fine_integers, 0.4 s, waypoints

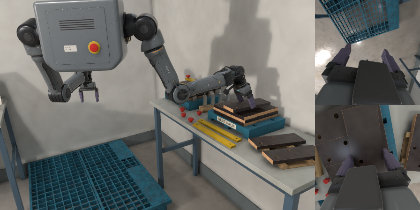R 301 -770 1005, 17 -38 -91, -91 -41 0, 88. L 525 214 977, 0 0 -100, 0 -100 0, 94. Base. Camera -1071 -361 1501, 94 7 -34, 6 -100 -5
30086,-76992,100488,24051,-15464,5253,8760,52450,21390,97669,-31406,1,1,9400,0,0,0

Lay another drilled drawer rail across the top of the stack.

39789,-74539,100532,24591,-14768,5510,7800,52473,21336,97674,-31416,0,-1,9400,-7,-8,-3
